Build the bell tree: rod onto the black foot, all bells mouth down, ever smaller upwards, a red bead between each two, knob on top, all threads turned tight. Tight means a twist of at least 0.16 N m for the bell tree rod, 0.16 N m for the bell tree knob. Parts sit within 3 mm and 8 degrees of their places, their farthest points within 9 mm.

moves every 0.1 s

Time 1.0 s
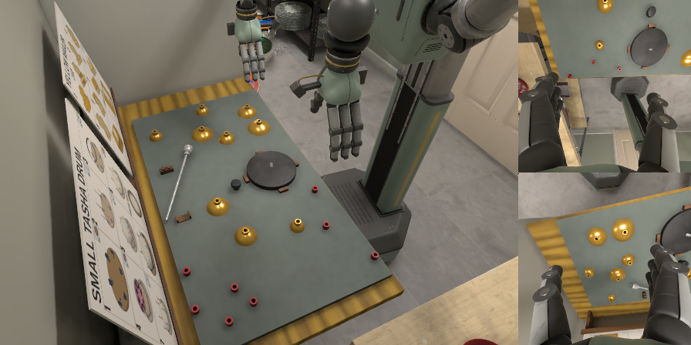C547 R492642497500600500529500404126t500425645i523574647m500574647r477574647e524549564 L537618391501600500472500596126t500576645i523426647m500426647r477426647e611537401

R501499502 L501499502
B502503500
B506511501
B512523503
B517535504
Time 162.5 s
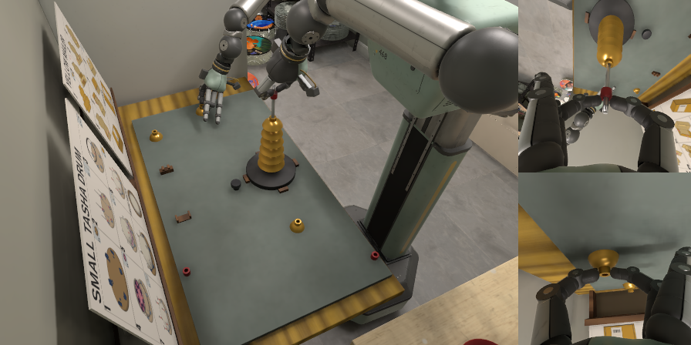C547 R452689506453585477537496407013t500484629i523600631m500515631r477599632e528595576 L510625432480591537418505443010t500516629i523416643m500488631r477422645e568554343

Rt500502500m500495500 L501535499e491516498
Rt500498500m500499500 L502531499
Rt500501498i500502498m500497497r500503498 L502520499
R502497500t500503496i500499501m500493495r500499500 L502512500t500494497i500497498m500509495
R501492499t500506496i500495504m500490494r500496503 Lt500498499i500499499m500503498
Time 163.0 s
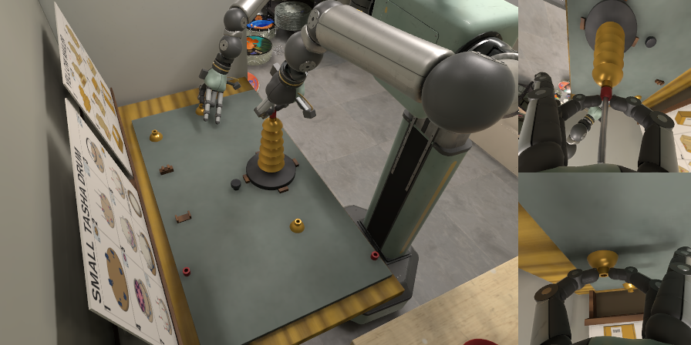C547 R452689506453585478537496407012t500483629i523599633m500512630r477599632e528595577 L510638432479591537418505443010t500516629i523416643m500489631r477422645e565561342

R501485499i500493505r500494505 L502501499t500501500i500499500m500499500
R502474499500499501500t500507497i500493505m500489495r500494505
R504463497500498500500i500493505r500493505 L502499498t500502500i500498499
R510457490500494500500t500508496i500493504r500494504 L505498495t500503500i500493496m500495500r500492496
R516455481500489500500i500493504m500489494r500495504 L509497490t500506500i500490494m500492500r500484491
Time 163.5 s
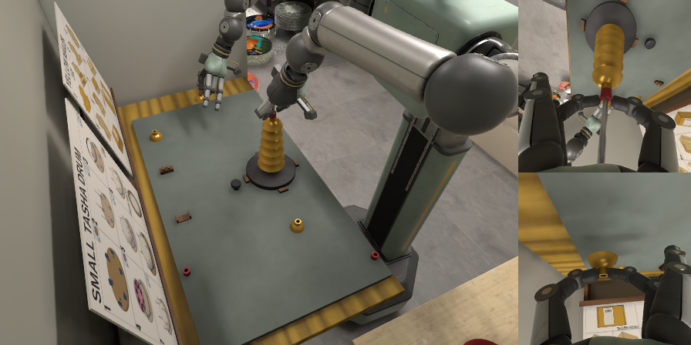C547 R454672503454585474544496410010t500483629i523588640m500512630r477590639e531592579 L511638430479591537418505443015t500518629i523413641m500486631r477419643e565561341

R521457475500486500500t500509495i500495503m500488494r500494504 L515495481t500505500i500487490r500483490
R524458471501483500500i500494503r500495503 L520494472500499500500t500503500i500490492r500484490
R526458469501482500500r500498501e496485496 L518496467500498500500i500491493r500490493
R527459468500482500500e494484493 L510501465500497500500i500494495r500493494
R526461470500483500500i500496501r500499500e493485492 L496509465501495500500
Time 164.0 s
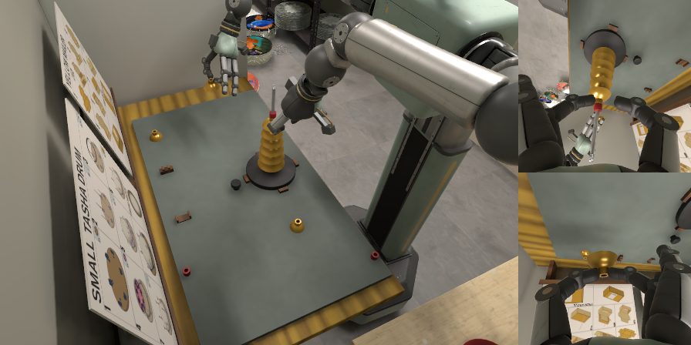C547 R467649486464585461570497428010t500484629i523581644m500512631r477585642e531586578 L518637414478591536420504440025t500522629i523399630m500480631r477400631e578563330

R525461470500482500500e491484489 L482516465501493501500
R524463469500482500500i500498501r500497501 L474520464501491501500i500497497
R526463467500482500500r500496502 L472523462501490501500r500498498e505515491
R529464466500482500500 L473522461502489502500e505514493
R529466466500482500500r500496502 L474521462502490502500r500498498
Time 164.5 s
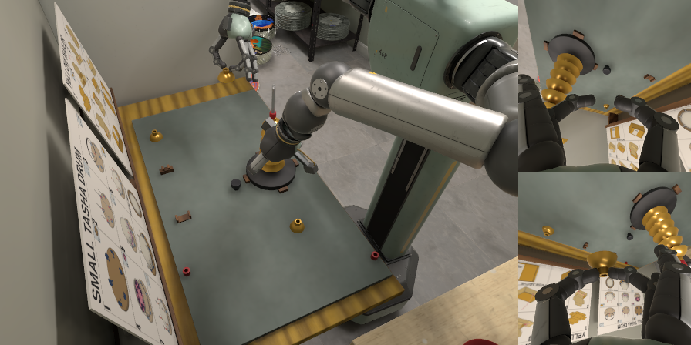C547 R480630468479585451590497456010t500484629i523578645m500512631r477581644e526576572 L503649395470589535432506427025t500522629i523400631m500480631r477403634e582572324

R530467465500482500500 L473521462501490502500
R530468464500482500500 L472522462501490502500
R529472464500482500500e488477475 L473522464502490502500
R530473463500482500500 L473522463501490502500
R532474462500482500500 L473521463501490502500
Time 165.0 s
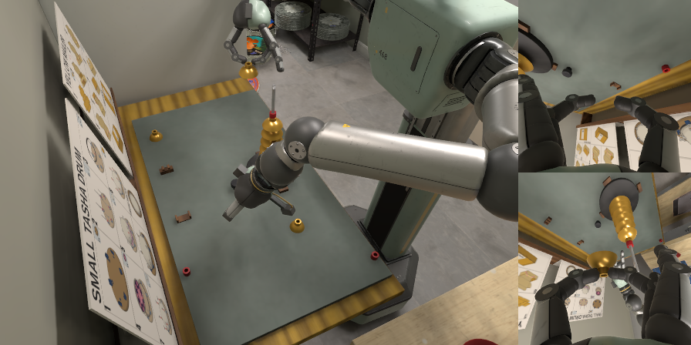C547 R496614448496585447599498488010t500484629i523578645m500512631r477579645e519564559 L486661374462587531446506416025t500522629i523400631m500480631r477404635e581581322

R532475462499483500500 L473520463501490502500e489512504
R529477466499484500500t500506497i500499500m500491495r500499500 L472521463502489502500e489512504
R525480471500486500500t500505497m500492495 L472522463502489502500
R517487480500491500500t500506497m500491495 L473521464501490502500
R511492488499494499500t500505497m500492495 L473521467501491501500
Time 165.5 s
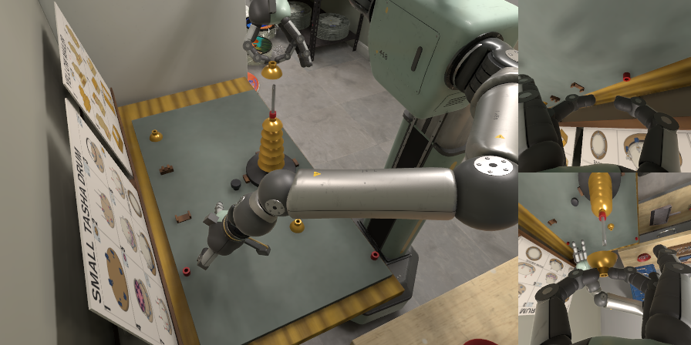C547 R509604432508585448599498513010t500484629i523577645m500512631r477578645e514555545 L470674354455585526463508407025t500522629i523400631m500480631r477404635e576588324

R506495496t500504498i500501500m500494497 L475523475501492501500
R502498501i500502499r500501500 L479523487500495501500
Ri500502499r500502499 L486519496500497501500
Ri500502499 L492512500
L497505501
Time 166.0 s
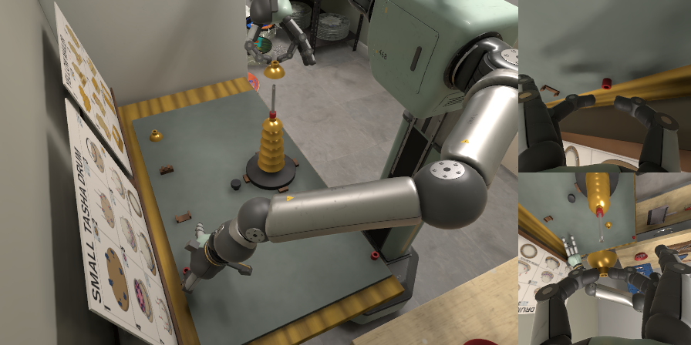C547 R509603431510584447599497514010t500484629i523579644m500512631r477579644e514555544 L461684348452585524469509405025t500522629i523400631m500480631r477404635e568596330

hold
hold
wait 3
R501500501 L501498501
R501500502 L501498502
hold
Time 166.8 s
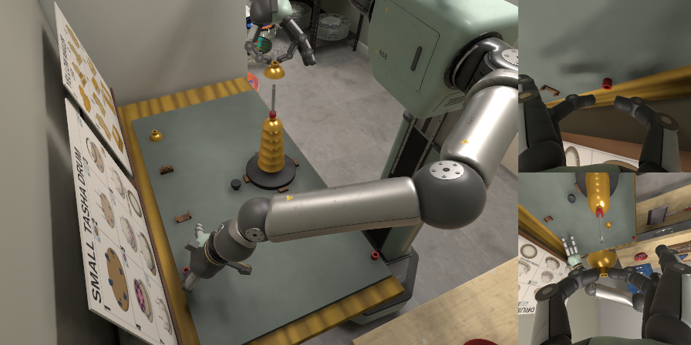C547 R509603431510584447599497514010t500484629i523579644m500512631r477579644e514555544 L461684349452585523469509405025t500522629i523400631m500480631r477404635e567596330

R501499501
hold
hold
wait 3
R501505501 L498504501
R501511502 L495509502
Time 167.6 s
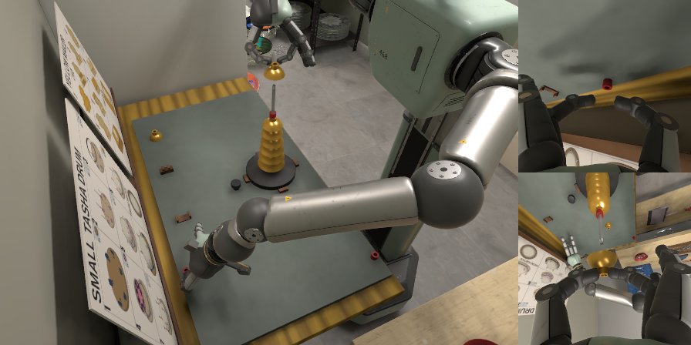C547 R509605431510584447599497514010t500484629i523579644m500512631r477579644e514556544 L460685349452585524469509405025t500522629i523400631m500480631r477404635e567596330

R501520503498500499500 L493513502
R501524503e496514507 L493514503
R501522503498500499500e497512505 L494512503
R501515501499500499500m500493496e497508502 L496508503
R502512501m500494497 L499505501
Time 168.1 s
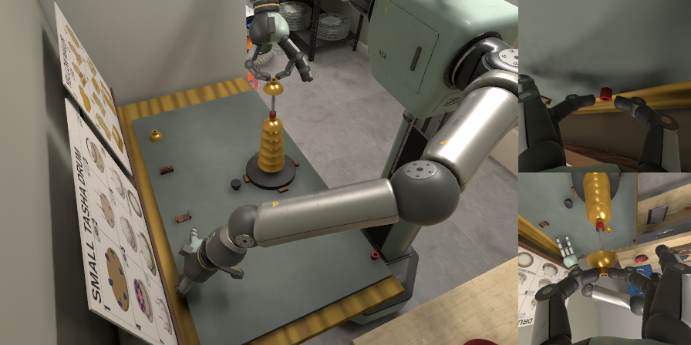C547 R509616432512583445599496514010t500484629i523579644m500512631r477579644e512562547 L456692350452585524469509405025t500522629i523400631m500480631r477404635e562601335

R502513501 Lt500498500i500498498m500502500r500493494
R501522501r500501500 Lt500495500m500505500
R501531500 L501498501499500500500m500505500
R501533500 Lt500496500m500505500
R501531501 Lt500497500m500505500
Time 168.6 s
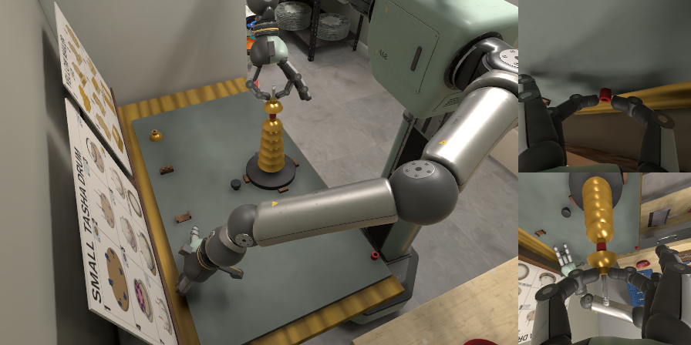C547 R509630432512583445599495514010t500484629i523579644m500512631r477581644e509568547 L456692350452585523469508405015t500518629i523400632m500485631r477400631e562601335

R501522501 Lt500497500m500505500
R502513501t500503498m500495497 Lt500501499m500501499
Rt500501499m500498499 Lt500499498i500498498m500505497r500499499
Rt500499500m500501500 L502498500t500498498i500501501m500506496r500502502
R501499500500499501500 L501493500i500502501m500504498r500503502
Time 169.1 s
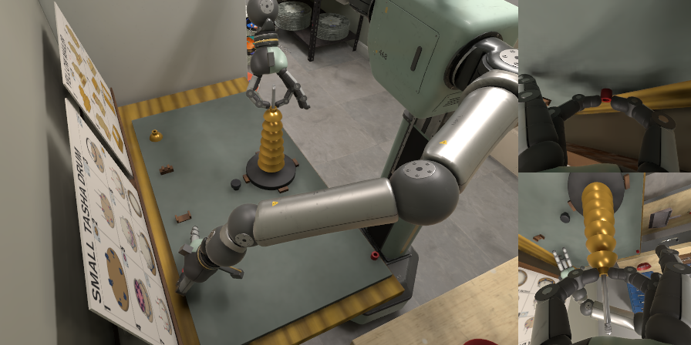C547 R510636432512583445599496514011t500483629i523579644m500512631r477581644e508572547 L456692350452585523469508405012t500517628i523402633m500488630r477401632e562601335

R501499501t500498500m500502500 L501485501t500496499i500502501m500505498r500502502
R500499506500500500500t500497500i500509496m500505500r500508495e503497503 L502473502i500502501m500506498r500502502
R500497512t500494500i500513492m500508500r500514492 L504463503500501500500t500495498i500506505m500507497r500505504e503478496
R498494524t500496500i500514492r500515490 L512459510500503500500t500494497i500507505m500508496r500503503
R495494534i500513491m500504500r500513491 L522462520500505500500m500509495r500503502
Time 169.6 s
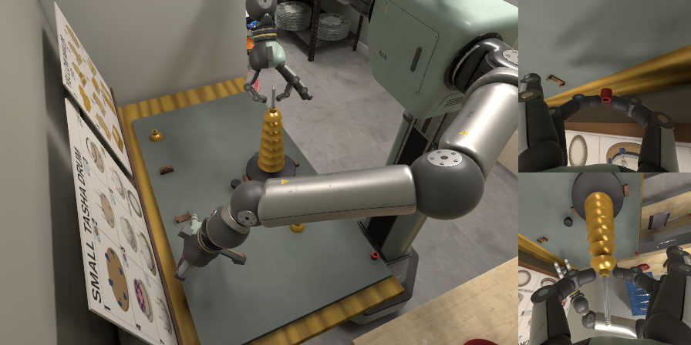C547 R508634440511583445599496515023t500479629i523594637m500519631r477594636e511571552 L460675353453585524466508406011t500517629i523409638m500488631r477407637e566592332

R489497537500502500500i500511492r500509493 L530465527500507500500t500493497i500503502m500510495r500501501
R483501533500504500500r500506495 L533467531500508500500i500504503m500511494r500503502
R472510525501507500500r500503497 L534468532500509500500t500492496i500505503m500512494r500504503
R462517517501510500500i500502498r500502498 L534470531500509500500t500491495i500504502m500513493e519483491
R457521514501512500500 L533470532500509500500e516483494
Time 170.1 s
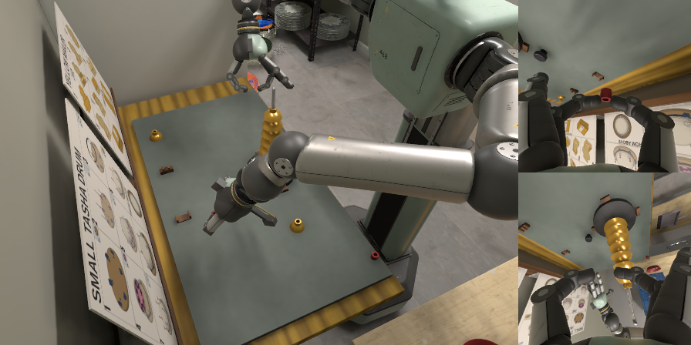C547 R494639454505583444600496502024t500478629i523601631m500520631r477602630e518577564 L478658369456585530453507412011t500517629i523415642m500488631r477410639e578582324

R455522514501513500500i500501499 L533468534500510500500i500503502e515484495
R457521514500513500500i500503497 L531468536500509500500i500505502e511485498
R457521515500513501500 L529467537500509500500
R456521515501513501500 L527467539500510500500
R456521514501513500500e493504492 L525467540500510500500i500503501
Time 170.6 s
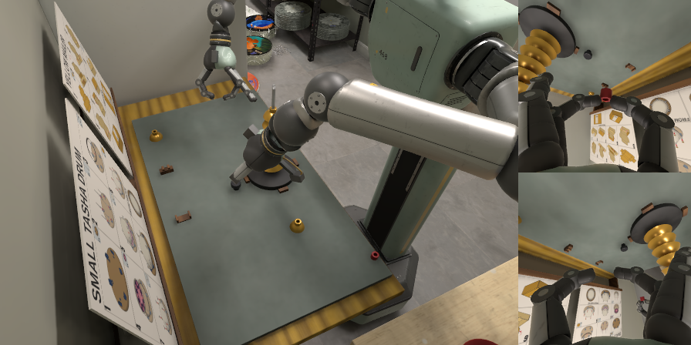C547 R469652463492584446598496479024t500478629i523600631m500520631r477602629e517582564 L494640389461584537438506422011t500517629i523420644m500488631r477411640e585574322

R456522513501513500500e492505491 L522467542500509500500
R456521514500513501500e492507490 L520468542500509500500
R457520514500513501500e491506488 L519469542500509500500
R456521514501513501500 L518467545500509500500
R457520513501513501500 L516468544499509500500
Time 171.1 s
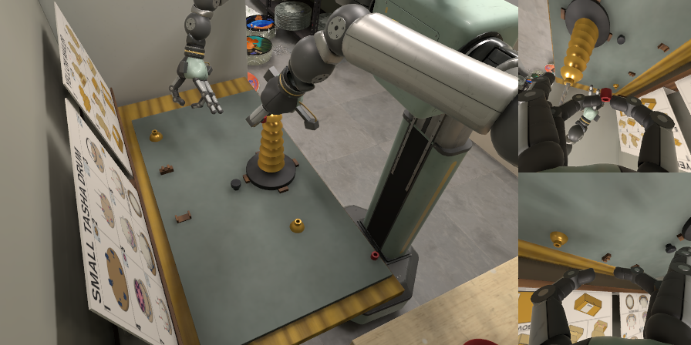C547 R444664471480585451590496456024t500478629i523600631m500520631r477602629e512585559 L504623412467585542426505433011t500517629i523422645m500488631r477411640e582563327

R457521514500513500500 L515469543499509500500
R456522514500513500500 L514471541500508500500e487480519
R458522512501512501500 L512475534501507500500e490483517
R466523505501510501500 L510482524501505500500
R475522498500507501500 L507489513500503500500
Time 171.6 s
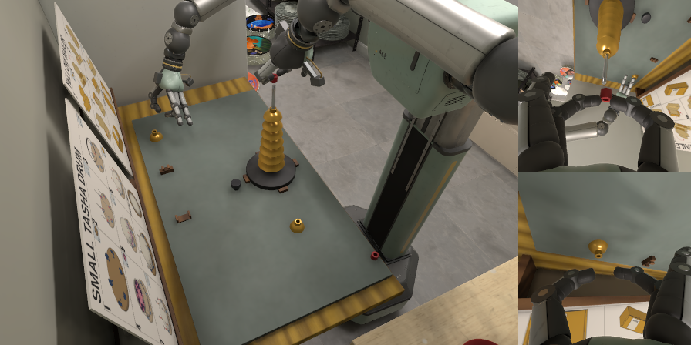C547 R422677478470585457579496438024t500478629i523600631m500520631r477602629e506591549 L510610430473585545418505442011t500517629i523422645m500488631r477411640e576554337

R485518495 L504494505500502500500
R494511494
R499505496
hold
hold
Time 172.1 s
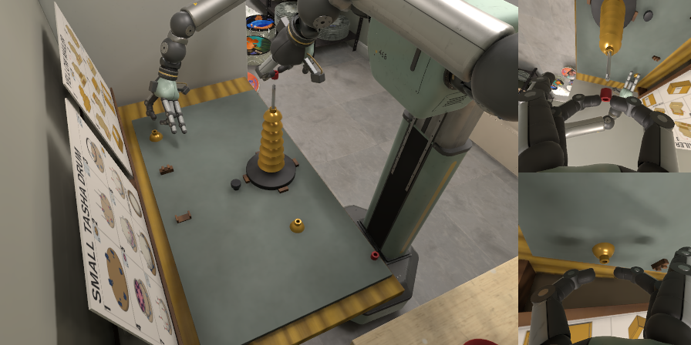C547 R418682476469585457578497437024t500478629i523600631m500520631r477602629e503595544 L511610431474585546418505444011t500517629i523422645m500488631r477411640e576553338

R502499500
hold
hold
R502498499 L501500499
R502498498 L502500498
hold
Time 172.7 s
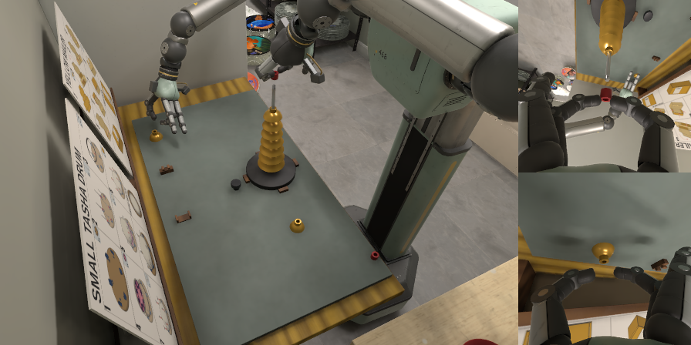C547 R418682476468585457578497437024t500478629i523600631m500520631r477602629e503595544 L511610431474585546418505443011t500517629i523422645m500488631r477411640e576553337

hold
R502499500
hold
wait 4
R500503497 L501504500
R498508495 L501508501
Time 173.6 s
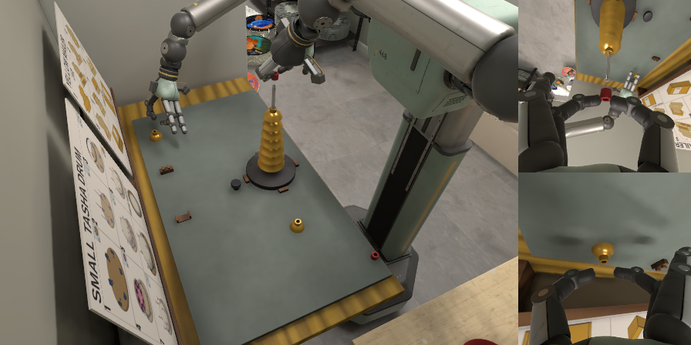C547 R418682476468585457578497437024t500478629i523600631m500520631r477602629e503595543 L511610431473585546418505444011t500517629i523422645m500488631r477411640e575553337

R496513493 L501510500
R496513493 L500511499
R497512493 L501511499
R498509495 L502512500
R499504497 L502518500
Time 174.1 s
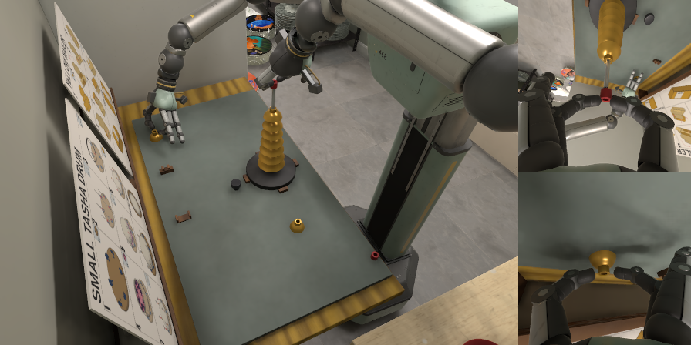C547 R416689473469585457578497437024t500478629i523600631m500520631r477602629e501599538 L510617431474585546418505443011t500517629i523422645m500488631r477411640e574556337

Rt500502500i500502498m500498500 L502526500
R502499500500501500500t500505500m500495500 L501528499e494512498
Rm500495500 L502526499
Rt500504500m500495500 L502518500
R501498500t500503500m500494500 L502511500t500494496m500510494
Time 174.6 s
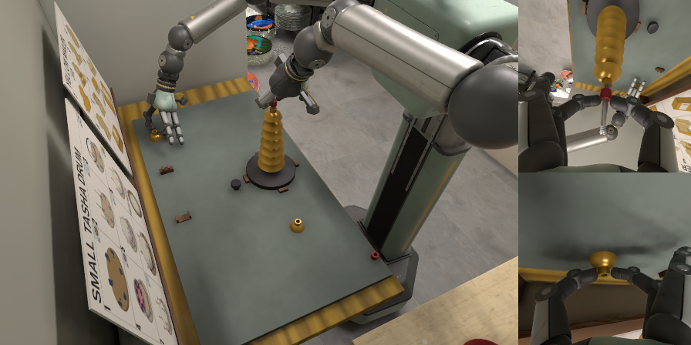C547 R416690472468585457577497436015t500482629i523600632m500515631r477602629e501600538 L511630431474585546418505444011t500516629i523422645m500488631r477411640e571562335

Rt500503500 Lt500498499m500504498
Rt500504500 L501500499500499500500t500501500m500499500
Rt500500499m500497498
R502498500t500502497i500501499m500493495r500497503 L502499499t500502500
R501493499t500505496i500497502m500489493r500494505 L505498496t500503500i500493497m500496500r500496497
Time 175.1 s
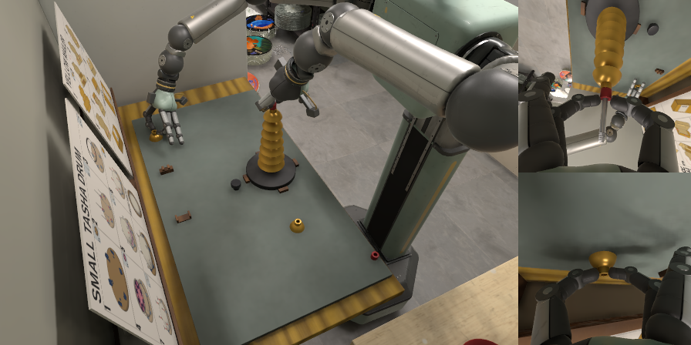C547 R416689472468585457577497436012t500483630i523599632m500512631r477602630e501600538 L511631431473585546418505443012t500517629i523422645m500487631r477411640e571563335

R501486499t500506495i500494504m500489493 L508497490t500506500i500485492m500493500r500494495
R502474499t500508496i500494504m500488494r500494505 L515495480t500504500i500484490r500495496
R504464499500499500500t500507496i500496503m500490495r500494505 L522494471i500485490r500489492
R513457495500496500500t500504498m500494497r500493505e503478506 L527498463i500489492m500498499r500490492
R523456491500494500500r500493505e504475510 L528505458e543512474
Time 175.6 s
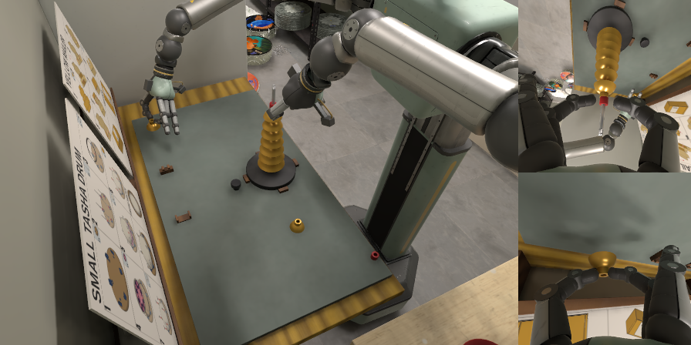C547 R417675472469585457579497438011t500483629i523588640m500512631r477593637e502592541 L518630419473585546418505443024t500522629i523402633m500480631r477404635e583565326

R531458488500492500500r500496502 L526515456i500496496r500493494
R535461486500490500500r500496502 L523521457500499499500r500496496
R537464486501489500500m500493497r500497502 L521526458r500496496
R536464486500490500500t500505497m500492496r500494503 L520525460500499499500
R536463486500490500500t500506497m500491495 L522525460i500499500
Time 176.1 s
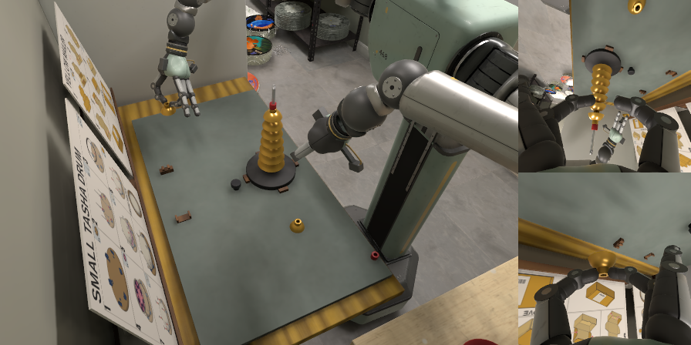C547 R435655464477585452588497453011t500483629i523589640m500512631r477586642e507582549 L530641396473585546419506442025t500522629i523398629m500480630r477398630e607577314

R538462485500490499500t500507496i500499500m500489494r500497502 L525525460500499500500
R539463485500489499500t500508496r500496502 L528525462500499500500
R539464485500489500500t500508495m500487492e505482501 L530526464500499499500
R539466484500490500500r500499500 L531526467500499499500
R540468484500490500500t500507496m500489494r500499500 L533525469500499499500
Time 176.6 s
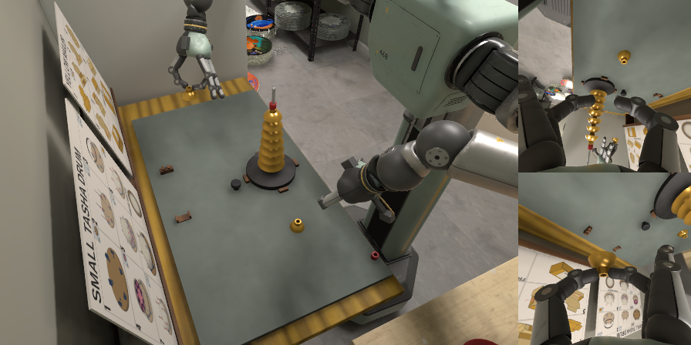C547 R456635454486585448595498470011t500483629i523584643m500512631r477580645e511573552 L544655375473584546420507441025t500522629i523397629m500480630r477398629e632590312

R541469484500489500500m500490495r500498500 L536526471500499499500
R541470484500489500500m500489494 L537524473500499500500
R543472484500490499500m500490494r500498501 L538524475500498500500e543518515
R545473484500490499500t500506497m500491495 L540525476e541518517
R544476484500489500500t500504498m500494497 L538524478500499499500e535514518
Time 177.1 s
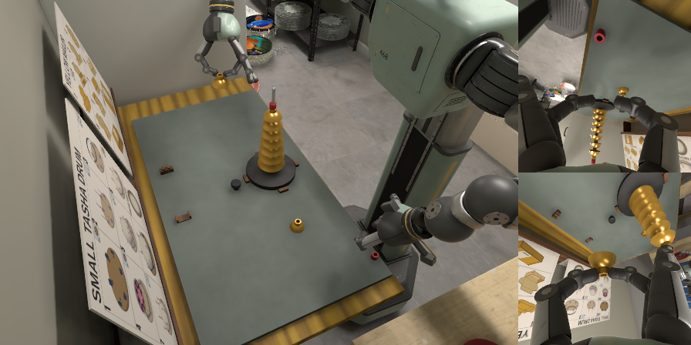C547 R479619444497585447599497489011t500483629i523583643m500512631r477578645e513566551 L564669360472584546421508439025t500522629i523397629m500480630r477398629e658601319

R544477483500489500500r500501500 L535524480e528509516
R544478483500490500500i500506496r500502499 L524524488e518503511
R544479483500490500500e502484488 L513525496e507501504
R540480485500491500500 L504520502
R533483488500492500500m500493496 L499512504
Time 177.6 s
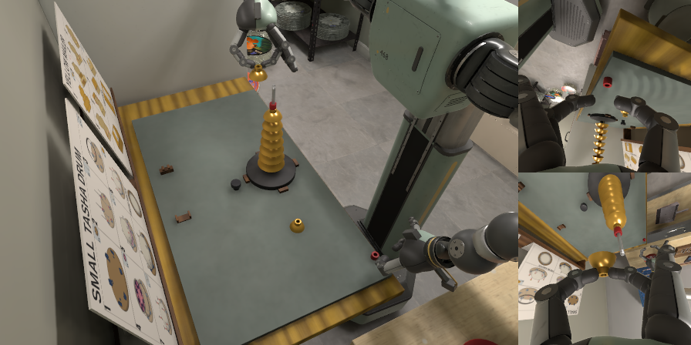C547 R502608434506585447600498508011t500483629i523585643m500512631r477579645e513558545 L575682354473584547422509438025t500522629i523397629m500480630r477398629e667603324

R525488492499494499500 L498506504
R515493496499496499500
R507496499i500505497
Rm500494497r500501500
L501498501500499500500
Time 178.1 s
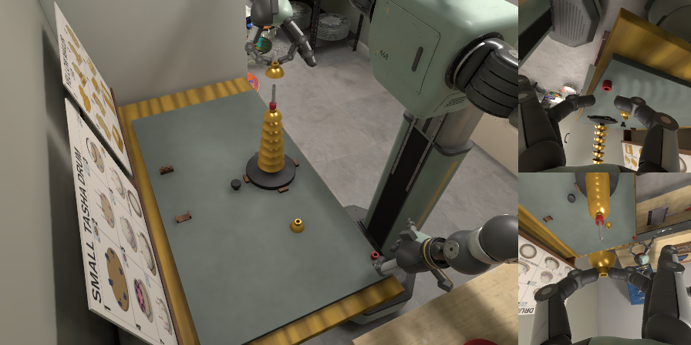C547 R510604431510584447599497514011t500483629i523588641m500512631r477580644e513556543 L575684355473584546422509438025t500522629i523397629m500480630r477398629e666603323

hold
hold
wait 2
R500499503 L500499502
R500499504 L500499503
L500499503
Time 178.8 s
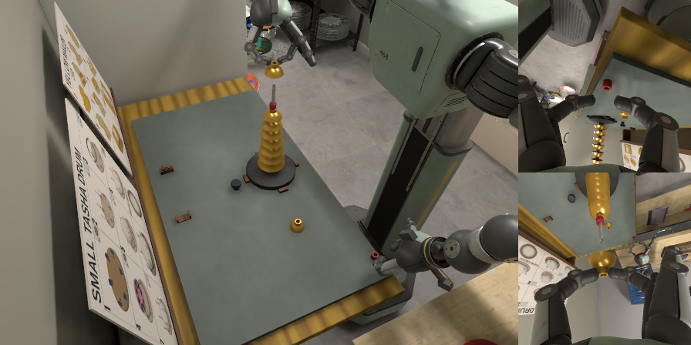C547 R509604431510584447599497514011t500483629i523590640m500512631r477580644e513556544 L575683355472584546422509438025t500522629i523397629m500480630r477398629e666603324

hold
hold
hold
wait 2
R501505502 L499504503
R501512501 L496509505
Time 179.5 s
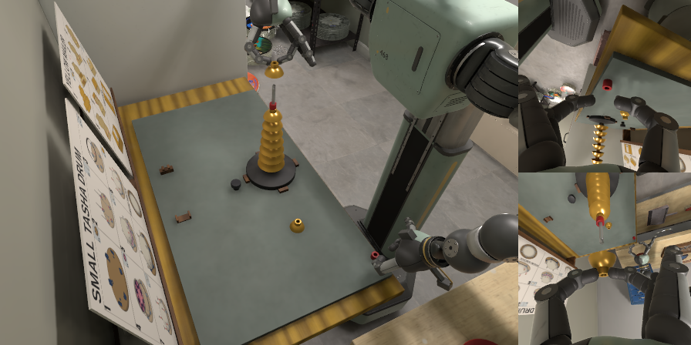C547 R509605431510584447599497514011t500483629i523590640m500512631r477580644e513557544 L574684355472584546422509438025t500522629i523397629m500480630r477398629e666603323

R500520501 L495512507
R501525501499500500500 L495513508
R501520502 L495512507
R501515502 L496509506
R501513502 L499505504
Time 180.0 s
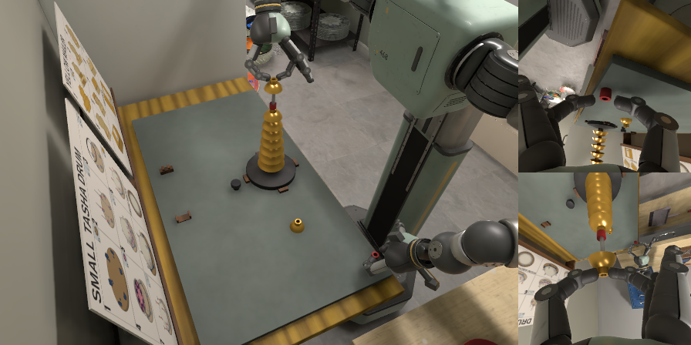C547 R509616431510584447599498514011t500483629i523590640m500512631r477580644e511562545 L571691359473584546422509438025t500522629i523397629m500480630r477398629e660602320

R502516502e498505501 Lt500498500m500502500
R501522501e497507500 Lt500495500m500505500
R501527501 L501499501499501500500
R501522501 Lt500496500m500505500
R500513501t500503498m500495497 Lt500497500m500505500
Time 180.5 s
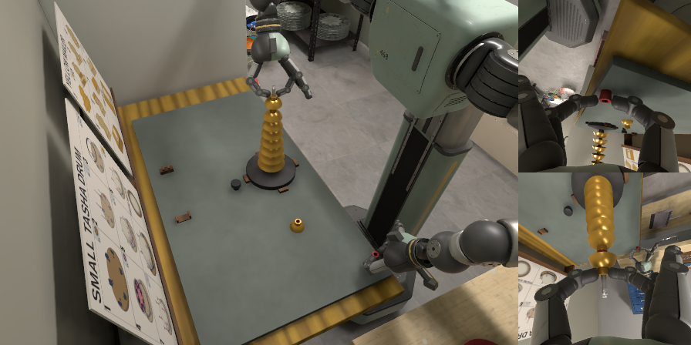C547 R510627431510584447599497514011t500483629i523590640m500512631r477580644e509567545 L571691359473585546422508438016t500518629i523397629m500485630r477398629e660602320

R501506501t500501499m500498499 Lt500497500m500505500
Rt500499500m500501500 Lt500496500
Lt500501500m500501500
R500499502t500498500 L501498501t500498498i500501501m500505497r500501501
R500498507500499500500m500502500 L500493501t500495496i500504503m500510494r500504504
